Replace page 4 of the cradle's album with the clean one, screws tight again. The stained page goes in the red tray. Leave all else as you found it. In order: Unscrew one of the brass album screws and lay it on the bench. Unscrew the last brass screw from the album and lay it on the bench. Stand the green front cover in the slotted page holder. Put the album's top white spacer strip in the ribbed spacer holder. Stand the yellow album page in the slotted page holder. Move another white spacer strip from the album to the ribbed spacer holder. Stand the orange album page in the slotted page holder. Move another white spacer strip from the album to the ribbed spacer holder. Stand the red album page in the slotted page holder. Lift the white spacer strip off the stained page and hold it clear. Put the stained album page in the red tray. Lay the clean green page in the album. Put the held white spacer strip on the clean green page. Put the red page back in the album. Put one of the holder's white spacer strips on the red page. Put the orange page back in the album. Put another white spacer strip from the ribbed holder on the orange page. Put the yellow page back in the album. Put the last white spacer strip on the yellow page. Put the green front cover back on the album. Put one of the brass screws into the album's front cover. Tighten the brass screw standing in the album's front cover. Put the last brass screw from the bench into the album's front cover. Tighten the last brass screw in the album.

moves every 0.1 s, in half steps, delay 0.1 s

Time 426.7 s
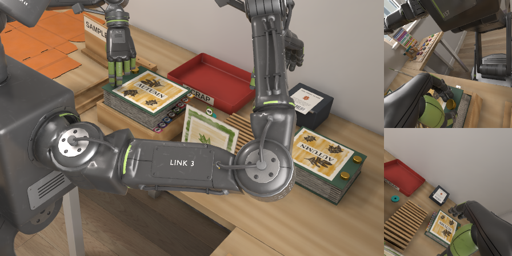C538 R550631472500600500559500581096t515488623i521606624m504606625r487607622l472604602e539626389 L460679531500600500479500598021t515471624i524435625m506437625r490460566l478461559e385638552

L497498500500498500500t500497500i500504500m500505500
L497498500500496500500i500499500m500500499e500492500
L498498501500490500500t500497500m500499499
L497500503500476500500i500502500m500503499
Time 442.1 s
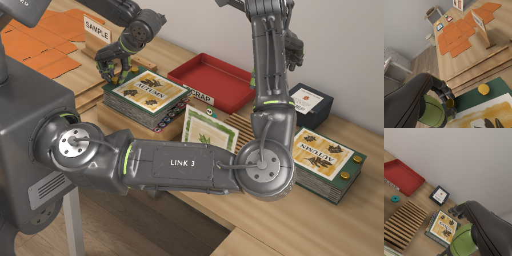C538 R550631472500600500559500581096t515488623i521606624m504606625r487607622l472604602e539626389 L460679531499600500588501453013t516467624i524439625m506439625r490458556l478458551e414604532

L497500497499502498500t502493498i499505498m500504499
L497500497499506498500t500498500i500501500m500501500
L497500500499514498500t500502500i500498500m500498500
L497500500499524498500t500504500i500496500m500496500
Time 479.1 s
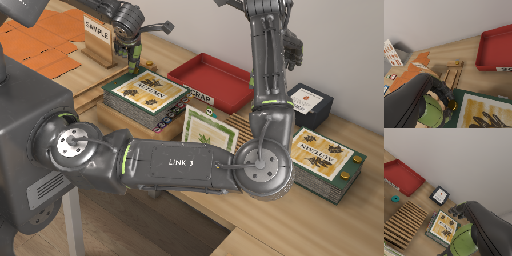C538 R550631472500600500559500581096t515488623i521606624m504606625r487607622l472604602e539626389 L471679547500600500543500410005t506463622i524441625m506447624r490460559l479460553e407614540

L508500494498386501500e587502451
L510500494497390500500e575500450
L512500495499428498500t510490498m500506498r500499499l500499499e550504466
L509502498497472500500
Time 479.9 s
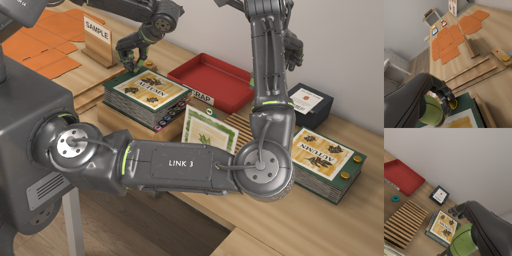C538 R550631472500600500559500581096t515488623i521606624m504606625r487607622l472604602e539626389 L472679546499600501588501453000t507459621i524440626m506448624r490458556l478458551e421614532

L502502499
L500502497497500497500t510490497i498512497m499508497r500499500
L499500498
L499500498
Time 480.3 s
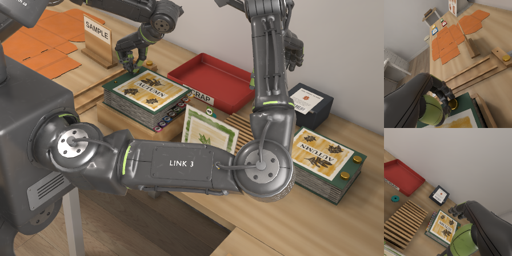C538 R550631472500600500559500581096t515488623i521606624m504606625r487607622l472604602e539626389 L471679546500600501588500453000t507459622i525441626m506449625r490457556l478458551e420614532

hold
L499498498t510488496i497512496m500508496
L499498498
L499498498
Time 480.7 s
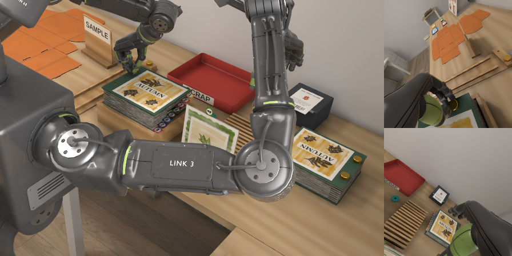C538 R550631472500600500559500581096t515488623i521606624m504606625r487607622l472604602e539626389 L471679546500600501588500453000t507460622i524442626m506450625r490457556l478458551e420613533

L497498497
hold
hold
hold
L497498500500500500500
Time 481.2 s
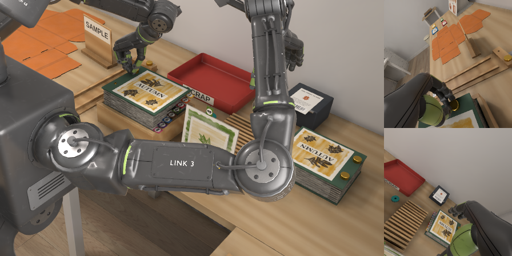C538 R550631472500600500559500581096t515488623i521606624m504606625r487607622l472604602e539626389 L470679546500600501588500453000t508461622i524443626m507450625r490457556l478458551e419613533

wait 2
Lm499508496
hold
Lt508490497i499506497m499505497r500500501l500500501
Lt508501500i500498499m500496499r500502503l500500503
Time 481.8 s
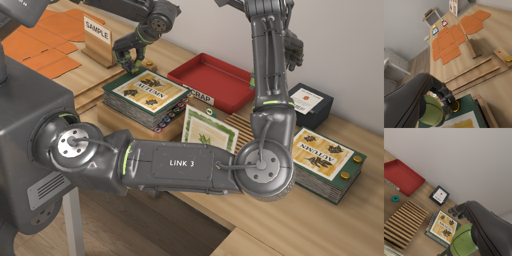C538 R550631472500600500559500581096t515488623i521606624m504606625r487607622l472604602e539626389 L470679546500600502588501453000t508460622i523445625m507450625r490457556l478458551e419613533

Lt507512502i500490500m499485501r500503508l501502506
Lt507515502i501488500m500483500r500501505l501502507
Lt508516503i500490501m499487501r500500503
Lt507510501r500500502l501501503
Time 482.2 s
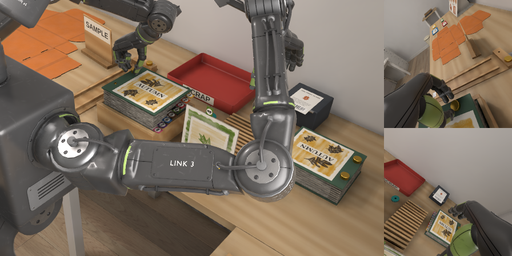C538 R551631472500600500559500581096t515488623i521606624m504606625r487607622l472604602e539626389 L470679546500600502588500453026t514474624i524433625m507433625r490459563l479461558e419613533

Lt504505501i500499500r500500502l500500501
Lt500499500r500500502
L497498497t498497500r500500502
L500498497497500500500
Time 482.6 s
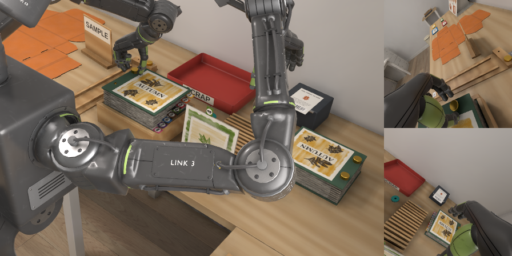C538 R550631472500600500559500581096t515488623i521606624m504606625r487607622l472604602e539626389 L470679546500600501588500453029t516476624i524432625m506432625r490459565l478461559e419613533

L503500500497502500500
L504500502
L503500503500506500500
L503500503500508500500
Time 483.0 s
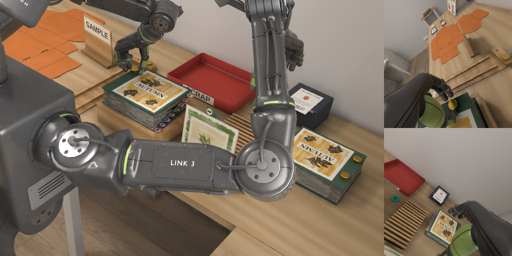C538 R550631472500600500559500581096t515488623i521606624m504606625r487607622l472604602e539626389 L471679546500600500587500451028t515475624i524432625m506432625r490459566l478461559e420614533

L501500502500518500500
L500500500500532500500
L497498500500558500500
L496498498502588499500e452470517
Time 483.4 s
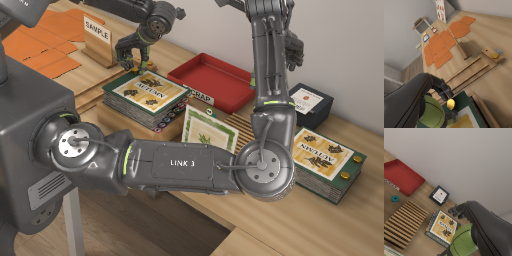C538 R551631472500600500559500581096t515488623i521606624m504606625r487607622l472604602e539626389 L472679546500600500566500425027t516474624i524432625m506432625r490459566l478461559e417612534

L496500498502604499500
L494500500500610500500e425478529
L496500501500610500500
L497500503500610500500t498501500e408498533
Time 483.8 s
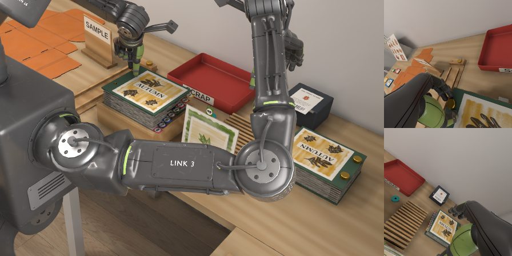C538 R550631472500600500559500581096t515488623i521606624m504606625r487607622l472604602e539626389 L472679546500600500491500400027t516474624i524432625m506432625r490459566l478461559e401607540

L498500501500610500500
L497500500500610500500e404522531
L496500501499602498500
L497500503499594498500e430524517
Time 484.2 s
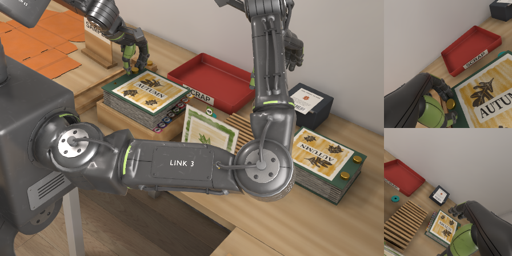C538 R550631472500600500559500581096t515488623i521606624m504606625r487607622l472604602e539626389 L472679546499600500423499436028t514475624i524432625m506432625r490459566l478461559e381611546

L497498503499586498500
L500498503500580497500e465526511
L500498503500576497500t501500500
L498498504502568499500e489556517
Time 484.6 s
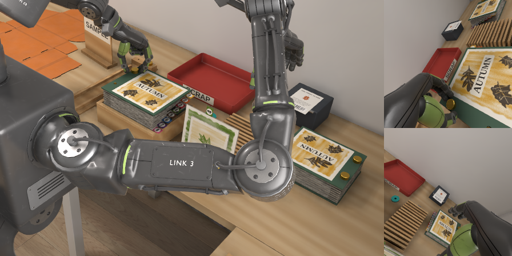C538 R550631472500600500559500581096t515488623i521606624m504606625r487607622l472604602e539626389 L472679547500600500402499483028t514475624i524432625m506432625r490459566l478461559e373616549

L497498503502544499500
L496498501
hold
L497498497500500500500
